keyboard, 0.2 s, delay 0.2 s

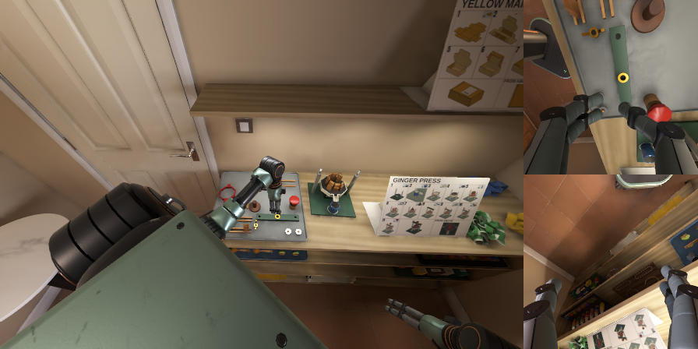R 444 670 17, 16 97 19, -75 0 66, 126, tips 0 -75 146, 12 74 147, -12 74 147. L 69 692 427, 14 99 -9, 25 5 97, 20, tips 0 19 145, 12 -18 147, -12 -18 147. Base. Head 41 48. Camera 1705, 0 74 67, 100 0 0

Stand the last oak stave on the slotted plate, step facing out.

L> a37 f6 s11 k1 q3 l6
